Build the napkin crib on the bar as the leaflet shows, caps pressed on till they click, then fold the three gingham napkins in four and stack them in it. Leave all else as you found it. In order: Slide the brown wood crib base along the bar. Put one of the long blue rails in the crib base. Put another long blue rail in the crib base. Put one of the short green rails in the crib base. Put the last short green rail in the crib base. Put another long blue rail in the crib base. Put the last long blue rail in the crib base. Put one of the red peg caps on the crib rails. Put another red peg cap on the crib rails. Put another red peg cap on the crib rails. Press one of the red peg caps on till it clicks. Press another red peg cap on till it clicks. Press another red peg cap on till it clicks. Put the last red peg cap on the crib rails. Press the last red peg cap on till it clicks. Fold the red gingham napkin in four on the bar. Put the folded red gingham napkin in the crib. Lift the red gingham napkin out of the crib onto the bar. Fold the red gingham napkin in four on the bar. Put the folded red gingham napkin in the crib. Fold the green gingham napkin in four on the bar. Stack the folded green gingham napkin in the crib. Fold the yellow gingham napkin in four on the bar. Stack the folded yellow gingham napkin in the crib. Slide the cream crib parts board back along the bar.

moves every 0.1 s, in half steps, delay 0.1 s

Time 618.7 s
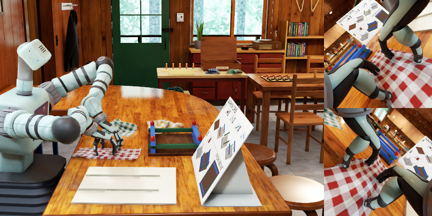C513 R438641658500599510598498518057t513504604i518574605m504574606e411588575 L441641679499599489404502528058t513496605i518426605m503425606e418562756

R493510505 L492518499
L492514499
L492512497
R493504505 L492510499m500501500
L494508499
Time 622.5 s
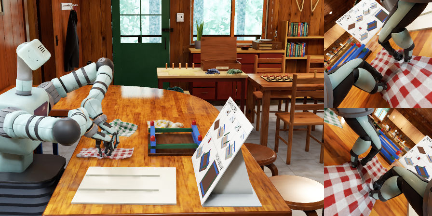C513 R438643659501599510598498518005t513525605i518539605m503546605e412590576 L441643678499599489404503528005t513476605i518461604m504455605e418564756

Rt500505498m500499499 Lt500491498i500503499m500503499
R494506503t501515495i498492496m500496497 Lt502479492i498511494m500508496
Rt502525491i497485493m501493496 Lt503470486i497518490m501511494
Rt503531486i497481489m501490495 L492508499t503469485i496518489m501511494
L492506499i496518490m500510495
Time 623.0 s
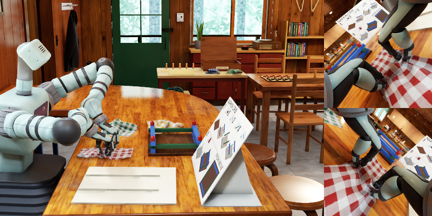C513 R438643659501599510598497518002t513527605i517539604m503545605e412590576 L441643678500599489404503528000t513472605i519461604m504459605e418564756

R494506503 Lt503470486
L494508499
Li496519489
Rt503530486
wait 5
R494508503
hold
R494506503
hold
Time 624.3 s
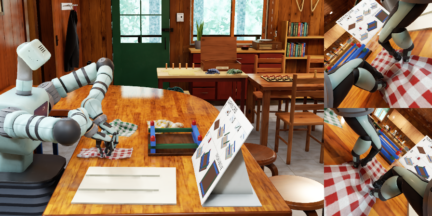C513 R438643659501599510598497518001t513528605i518539604m504544605e412590576 L441642678500599489404503528000t513472605i519461605m506460605e418564756

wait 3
R494508503
L492506499
hold
R494506503 L494508499
hold
hold
R494498503 L494500499
R494490503 L494492499
R494478503 L494480499
R494468503 L492470499
R493466505 L490466499
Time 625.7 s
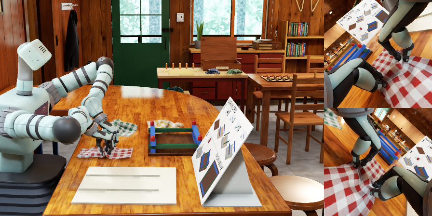C513 R438640659500599510598498518000t513529604i518539604m504543605e412588575 L442640678499599489404502528000t513472605i519461605m506460605e417562756

R493466505 L492468501
R495466505 L496468501500498500500
R497466508500498500500 L496468501
R497466508 L496470501500498500500
R497466506500498500500 L496468501500498500500
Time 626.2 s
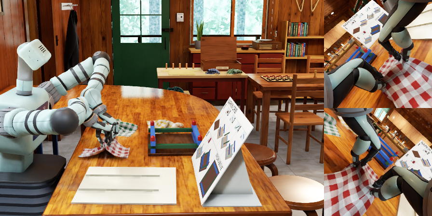C513 R438631659501599510598497519000t513528604i518539604m504543605e410581575 L441631679500599489404503528000t513472605i519461605m506460605e413555758

R495466505 L494468503
R495466507500498500500 L494468503500498500500
R497466510500498500500 L496468503500496500500
R501466510500496500500 L498468504502496500500
R505468511500496500500 L501470506502496500500
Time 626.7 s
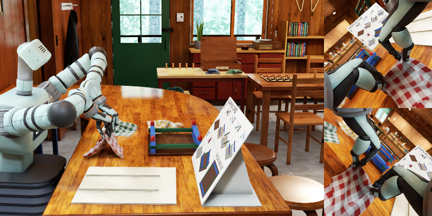C513 R439621660500599511598497521000t513528604i518539604m504543605e408575576 L442621680500599488403503526000t513472605i519461605m506460605e408550761

R506470513500496498500 L503472508500496498500
R506472515500494498500 L505472511498494498500
R508472517500494498500 L504472513500494498500
R508472517500494498500 L504472513500494498500
R508472517500494498500 L504472513500494498500
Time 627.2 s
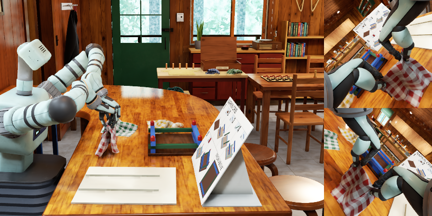C513 R442613663501599510597496525000t513528604i518539604m504543605e408571577 L444613683502599489402504521000t513472605i519461605m506460605e404547764

R506474515500496498500 L505476511500496498500
R504478513500496498500 L503480508500496498500
R503484510 L499484506
R499490506500498498500 L498490504500498500500
R498496504
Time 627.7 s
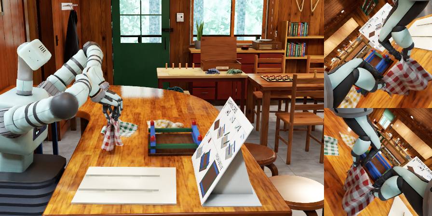C513 R445607666502599510596495529000t513528604i518539604m504543605e409569580 L446607686504599489402506517000t513472605i519461605m506460605e400545767

hold
hold
hold
R494498503
hold
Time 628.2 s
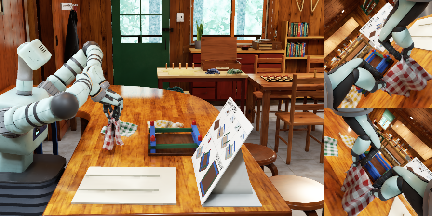C513 R446607666503599510595494530000t513528604i518539604m504543605e409569580 L447606686504599489402506516000t513472605i519461605m506460605e400545767

hold
hold
hold
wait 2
R492498501 L494498497
hold
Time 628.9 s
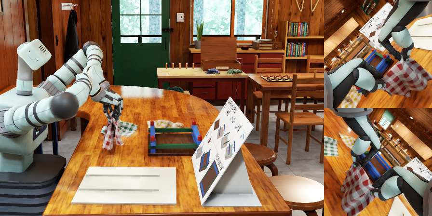C513 R446606666503599510595494530000t513528604i518539604m504543605e409569580 L447606686504599489402506517000t513472605i519461605m506460605e400545767

hold
hold
R496498503 L494500499
R501498508 L499500504
R508500513500498498500 L507502509500498498500
R516502518 L516502516
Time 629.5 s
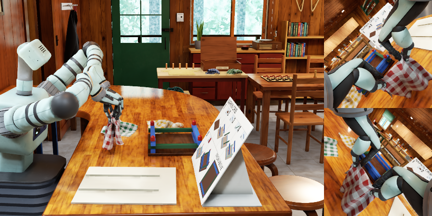C513 R447606667503599511595494530000t513528604i518539604m504543605e409569581 L447606687504599489402506516000t513472605i519461605m506460605e400545767

R522500521500498498500 L520502519498498498500
R523500523500498498500 L522502521499498496500
R523502523501498496500 L522502521
R521502523 L522502521500498498500
R521500523501498496500 L522502519501498496500
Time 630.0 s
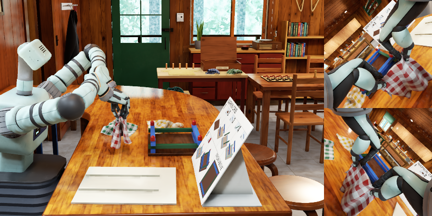C513 R454607672505599510595492531000t513528604i518539604m504543605e413571585 L455607692507599488401508515000t513472605i519461605m506460605e400548771

R524500521 L522502519
R524502521501498496500 L524502519500498498500
R524502519 L524504517500498498500
R524502517501498496500 L524504515501498496500e530524488
R524504515501500494500 L525504513
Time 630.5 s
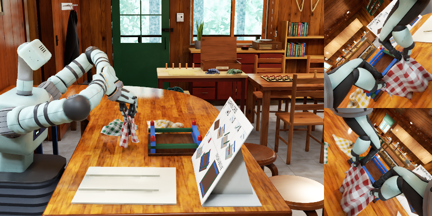C513 R463608677507599510594490533000t513528604i518539604m504543605e417574591 L463608698509599489401511513000t513472605i519461605m506460605e401552775

R525504511501500494500 L527506509501500496500
R527506509 L527508507501500494500
R529506510501500496500 L528506505501500494500
R527506509501500494500 L528506505499500496500
R527506507499500494500 L525506507499500496500
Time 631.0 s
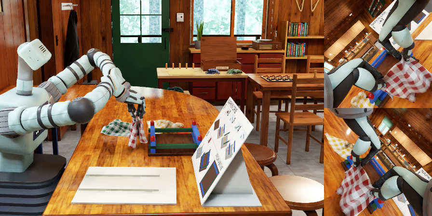C513 R472609681511599510593486533000t513528604i518539604m504543605e420577596 L472609701513598489402515513000t513472605i519461605m506460605e403554775

R525506509499500494500 L525508507501500494500
R525506509501500494500 L526508505501500494500
R526508505501500494500 L528510504501500496500
R526510503501500494500 L526512501501500494500
R526512501501500494500 L526514501501500494500
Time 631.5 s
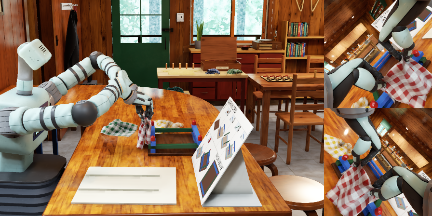C513 R481611683516598510593482533000t513528604i518539604m504543605e422581600 L481611703518598489403519513000t513472605i519461605m506460605e406558775

R524512503501500494500 L526514501499500494500
R524514503501500494500 L524516499499500494500
R524516501501500494500 L522518501501500494500
R522518501501500494500 L522520501501500494500
R522518501501500494500 L522520499501500494500
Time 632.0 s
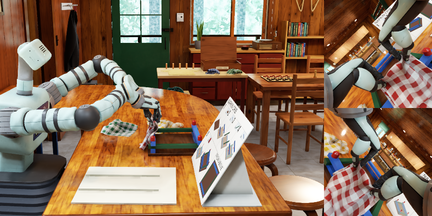C513 R490615683521597510592477533000t513528604i518539604m504543605e423586602 L490615704523597489404525513000t513472605i519461605m506460605e409563774

R520520501499500494500 L522522499501498496500
R518522500499500494500 L520524499501498496500
R518522500 L518524500501500494500
R518522502501498496500 L518524500501500494500e535534462
R516522504501498494500 L520524501501500496500e538538458
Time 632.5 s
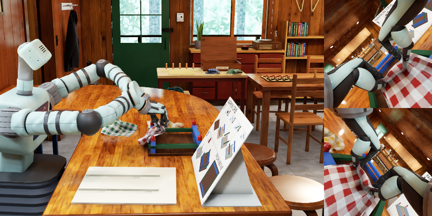C513 R498621683525596510590473533000t513528604i518539604m504543605e424590605 L498621704528595489405529513000t513472605i519461605m506460605e413568772

R513520506501498494500 L520522501501500496500e538540458
R513520508501496496500 L520524501501500496500
R511518511 L522522499
R506520513500496498500 L522524501500500498500
R504516515501494496500 L520520499
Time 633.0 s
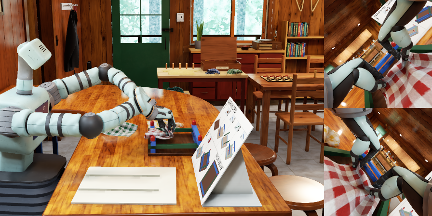C513 R507627684529595510589469533000t513528604i518539604m504543605e425595608 L506627704531594489406532514000t513472605i519461605m506460605e417572768

R502516516499492496500 L516522498500500498500
R499516520 L515524496
R497514526500492498500 L513526494500502500500
R492514529502490498500 L509526491
R488514531504490499500 L507528491502504500500
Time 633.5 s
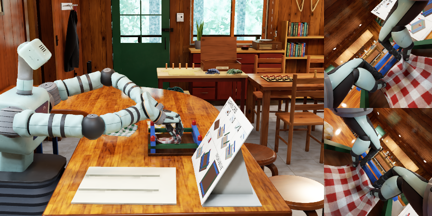C513 R515631684532594510588467533000t513528604i518539604m504543605e426598614 L515631705534593488407535513000t513472605i519461605m506460605e420578765

R483512536506490499500 L505530489502504500500
R479508540508490499500 L500528486
R473504539 L492526485500504502500
R463498540510492501500 L486522484
R455496541 L478520483
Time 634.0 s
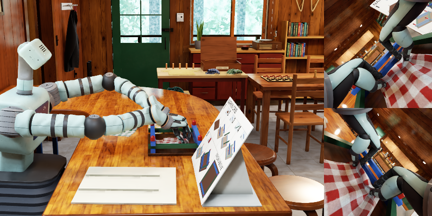C513 R523635684533594510587465534000t513528604i518539604m504543605e426600622 L523635705536593489408537513000t513472605i519461605m506460605e423582760

L472518482
hold
R445490539
hold
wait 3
R444486543510492503500e495522552
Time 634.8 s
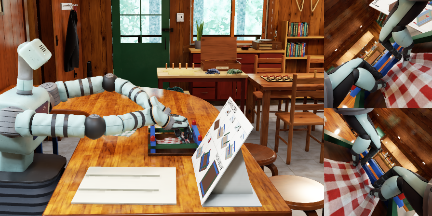C513 R524636684534593510587465534000t513528604i518539604m504542605e425600623 L524635705536593489408538513000t513472605i519461605m506460605e424583759

R446480546510490501500e493534558
R448478546508488499500e488542561
R448470546507486495500e488534563
R450464544505484491500e488524565
R456452545505484489500e486506567 L466516482
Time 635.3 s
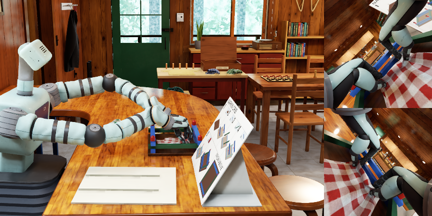C513 R524636684534594510588465533000t513529604i518539604m504542605e425610626 L524635705536593489408537513000t513472605i519461605m506460605e424584759

R459446541508486487500e490498567
R463440538506488485500e490490563
R468432532506490483500e492478562
R473428525504492480500e495470556
R478424517504494480500e496458548
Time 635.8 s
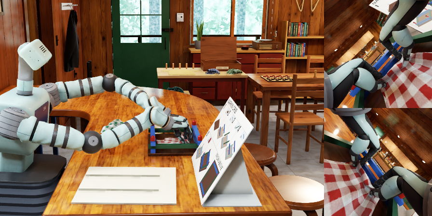C513 R524636684534594511588465533000t513529604i518539604m504542605e421620635 L524636705536593489408537513000t513472605i519461605m506460605e424584759

R481422510504496480500t503529487i497482490m500493496e501452538 Li496518490
Rt502519492i498492495m500499498e510446519 Lt502480492i498508495m498502497
R481420510505496478500t501502498i500510501m500510500 L468516480497504506500t500497498i499492500m498490500
R483420506507496479500t501491500i501518501m500513500 Lt500508500i500483502m498483501
R485420506t502488501i503517501m500513501e522436489 L471518478t500511500i499481500m499486500
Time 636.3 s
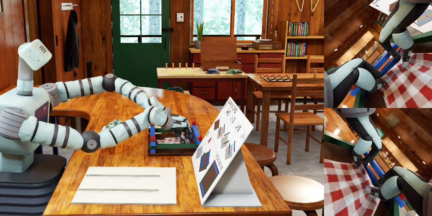C513 R524636685534594510587465534003t512531603i515544605m504547604e417622643 L524636705536593489408537513002t513470604i518457604m504454604e424584759

R485420508i502514500m500510501e524434487 Lt500512500i500485500m499488500
R483420508505494478500t500495501i501506500e521436491 L471516478t500505500i500493499m499494500
R478422513t500499500i500502500e519438496 L470516480498504504500i500498500m500497501
R478420515e518438500 L469516478
R476420517506492481500e518440502
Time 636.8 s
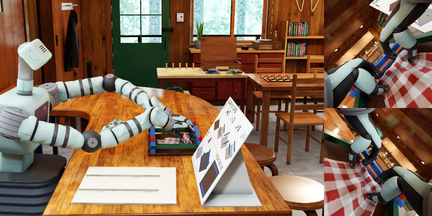C513 R525636684535593510587464533028t513519605i518560605m504560605e419621640 L525636705537592489409538513028t513481604i518440605m503441605e424584759

R475420519e516442504 L468518480
R473422521e516440502 L469518478
R473424523506490481500e516440500 L469518478
R473424525e516440504 L467518478497504506500
R470428527e513444508 L467520478m499497500
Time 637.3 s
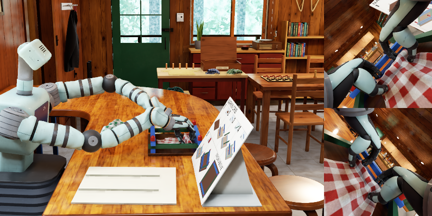C513 R525636684536593510587463533028t513519605i518560605m504560605e420620638 L526636705537592489409539514027t513481604i518440605m504442605e424584758

Re511446511
R468428528
Lm500497500
hold
Lm500497501
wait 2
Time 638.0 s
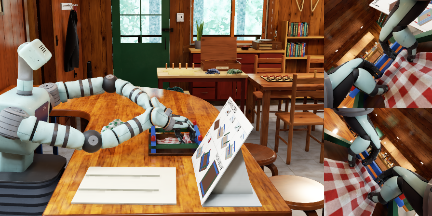C513 R525636684536593510587463533028t513519605i518560605m504560605e420619637 L526636705538592489409539514028t513481604i518440605m503440605e424585758

hold
L465518475
Lm500499500
hold
Lm501500500
Lm500501500
hold
R468422530506488483500 L465512477
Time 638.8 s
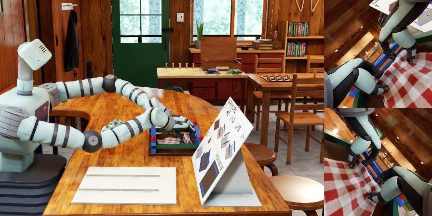C513 R525636684536593510587463533028t513519605i518560605m504560605e420619637 L526636705538592489409539514029t513481604i518440605m504439605e424585758

R468416532 L465506477m500501500
R468408530506486483500e515434512 L464500479498504504500
R468402530e513428510 L464492479
R466398530e510428513 L466488480
R460398533506486483500e510432517 L464488479
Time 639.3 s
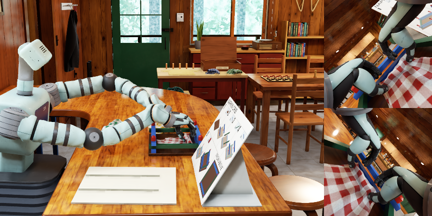C513 R526632685536593510586463534028t513519605i518560605m504560605e421616635 L526631705539592489409540513028t513481604i518440605m503440605e424583759

R456406533504486484500e508438517 L462488479497502508500
R453406534506486487500 L460488479497502510500
R454410532506486487500 L460494479
R455418535506486487500 L465498477497504508500
R460428533 L467506478
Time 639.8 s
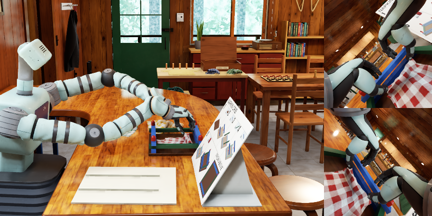C513 R525624684535593510587464534028t513519605i518560605m504560605e423612634 L524624705537592489408538513028t513481604i518440605m503440605e422577759

R462434533
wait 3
L468514480
hold
R460438531
R460438529 L470514480
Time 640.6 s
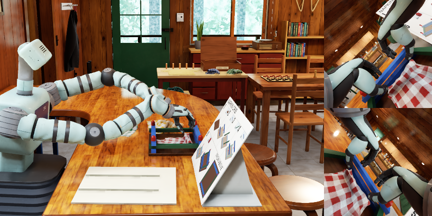C513 R524623684534593511587464534028t513519605i518560605m504560605e423611634 L524624705536593489408537513028t513481604i518440605m503440605e422577759

hold
hold
hold
R459440537e506450515
R457446541503486488500e507438507
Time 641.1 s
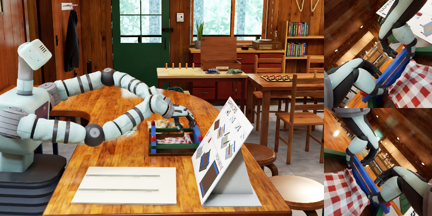C513 R524623684534593511587464534028t513519605i518560605m504560605e423612633 L524624705536593489408537513028t513481604i518440605m503440605e422577759

R455454541505484491500e509432505
R450462542507484493500e505436509 L469514478
R446468546508486497500e502440518
R444476547510488501500e498442528
R444484547510488503500e497452540
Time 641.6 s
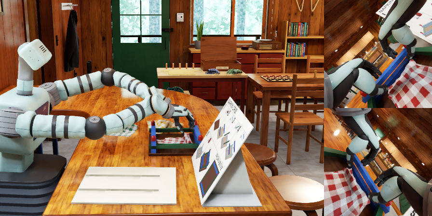C513 R524623684534593509587465535028t513519605i518560605m504560605e425602625 L524624705536593489408537513028t513481604i518440605m503440605e422577759

R442492547511490505500e494462546 L468514480
R440502545511492505500e494472548
R441504537509496507500e493480554
R444508531509498509500e492490560
R446512527509498509500e492498562
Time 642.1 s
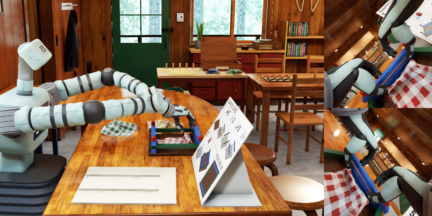C513 R525622683534594510587465534028t513519605i518560605m504560605e425586623 L524624705536593489408537513028t513481604i518440605m503440605e422576760

R446514525507498507500e496508562
R449514522e496518562
R447522520503498506500e496528560
R445530519497496506500e501546553
R443536517495494507500e507560539
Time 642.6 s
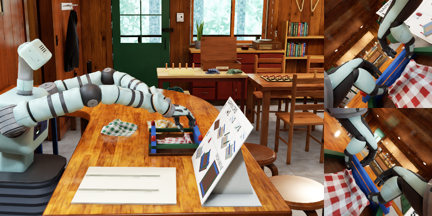C513 R525622684533594511587465535028t513519605i518560605m504560605e421572632 L524624705536593489408537513028t513481604i518440605m503440605e422576759

Re514570520
R444540515495494507500
hold
hold
R440528509 L464510479499502510500t500498500i500501500m500503500
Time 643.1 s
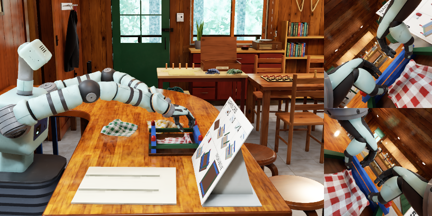C513 R524622684534594511587465535028t513519605i518560605m504560605e419569637 L524624705536593489408537513028t513481604i518440605m503440605e422577760

R434516500497492510500e523550475 L458506479500502514500t500495500i500504500m500505500
R425506491495492511500e521536458 L453500474504504519500m500505500e520528454
R422500482494492513500e517526458 L447500469507504523500t500496500i500504500m500506500e521514444
R424492482496492514500 L445500469509506525500t500496500i500504500m500506500
R426490483496492514500 L444496467509508523500i500504500m500506500
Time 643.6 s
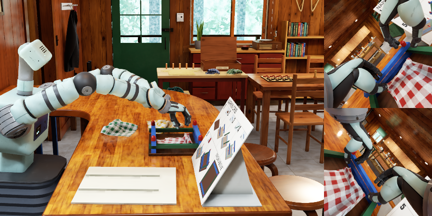C513 R518615678530595510588469536028t513519605i518560605m504560605e416560629 L520621705525597493404525513018t513476604i518444605m503447606e421573758

R428494481495490511500 L442504466509508525500t499496500i500504500
R432494479 L441504468511508526500t499496500i500504500
R434496478495492507500 L442506466511510526500t500496500i500504500
R435494476495492505500 L438510464509512525500t500498500i500501500m500502500
R437492472496492503500 L435516459509514525500t501490497i500506498m500504498
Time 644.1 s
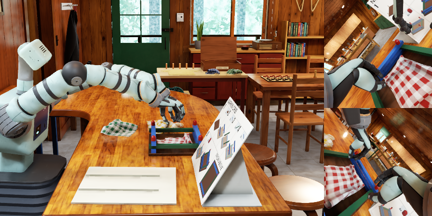C513 R507609668524597510588474540028t513519605i518560605m504560605e410549617 L514617704505600499401505513007t513471604i518450605m503452606e421569754

R441490470496492503500 L433522457509514525500t500498499i500501499m500501499
R441490470495492505500 L431528455509514525500t501491497i500506498m500503498
R443490471495494505500 L429528455509514525500t501487495i499508497m500504498
R445488469496494503500 L429528457509516527500t502485494i499510497m500505498
R448484467496494501500 L427530457509516527500t501491496i500506498m500502499
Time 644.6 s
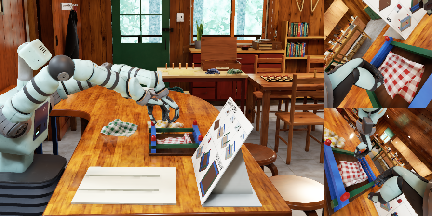C513 R493605659519598510586479546028t513519605i518560605m504560605e402542603 L506618701485599502402485513000t513462602i517455604m503457603e422569750

R448484467498494502500 L425532456509516527500t500507502i501496501m500496502
R448486467498496504500 L425534456509518525500t500508502i501497501
R450486465496496503500 L427548458509518521500t500507502
R450486465496494503500 L430562463508516517500t500504502i500500501m500498501
R455488472498496504500e519532474 L438566466
